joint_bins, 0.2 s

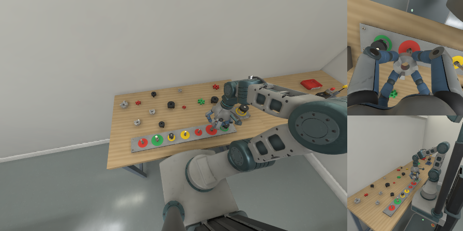R joints 86 -85 -12 140 1 52 -61, 299 -176 96, 0 -1 -100, 51 86 -1, 47, tips 0 -33 156, 33 0 156, 0 33 156, -33 0 156. Torso joints 578. Base. Head -12 56. Camera 9 148 688, 54 -12 -83, -21 -98 0

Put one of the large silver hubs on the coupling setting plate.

133 115 129 131 128 123 132 52 128 128 128 128 128 128 128 128 128 128 128 128 128 128 128 128 128 128
